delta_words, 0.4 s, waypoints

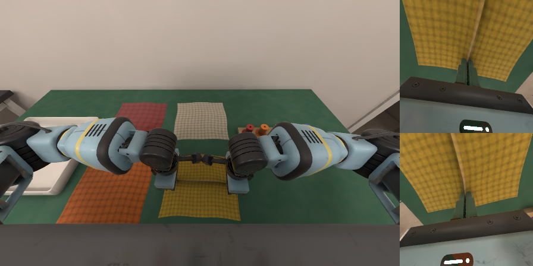R 101 465 146, 0 100 0, 4 0 100, 2. L -90 465 158, 0 100 0, -4 0 -100, 2. Base. Head 0 52. Camera 479, 0 79 62, 100 0 0

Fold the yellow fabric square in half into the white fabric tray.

R up 20 near 1 tipaway 0 close 1 L up 19 close 2 B500500500
